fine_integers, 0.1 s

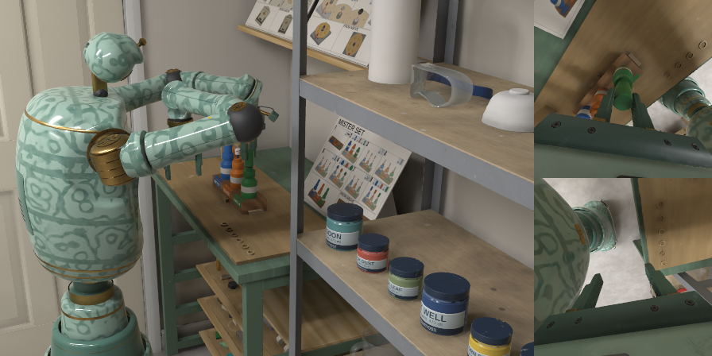R 267 -71 234, 1 -2 -100, 100 2 1, 74. L 526 137 192, 0 0 -100, -84 -54 0, 29. Base. Camera -136 -1805 873, 33 88 -35, 94 -35 0
26693,-7057,23354,21777,22325,-138,7424,52582,13683,19173,27586,-15002,-56,2884,0,0,0

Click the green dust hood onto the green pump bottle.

26681,-7044,23357,21777,22323,-141,7424,52597,13594,18770,27584,-14997,-56,2094,-2,-2,-1
